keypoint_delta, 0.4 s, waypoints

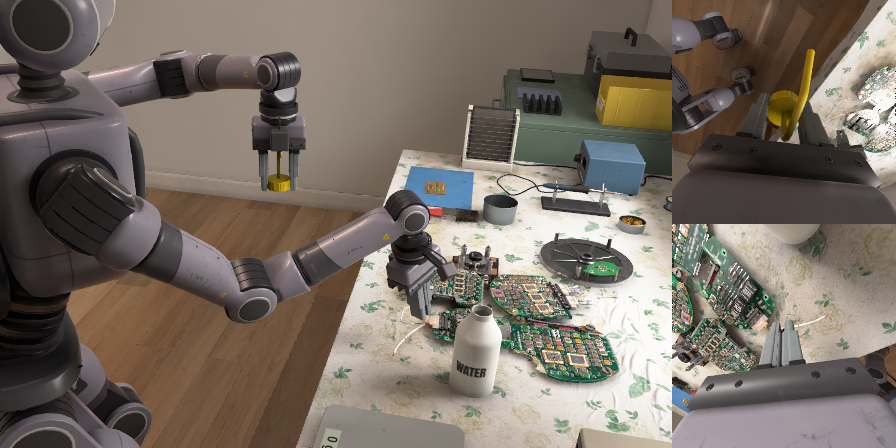R 171 667 974, 20 97 9, -69 21 -70, 5. L -94 487 1118, -1 100 0, 99 1 12, 43. Camera 743, 1 46 89, 100 -3 0

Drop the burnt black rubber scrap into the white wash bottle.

R497404457546480505554487490 L500500500490500499510500501
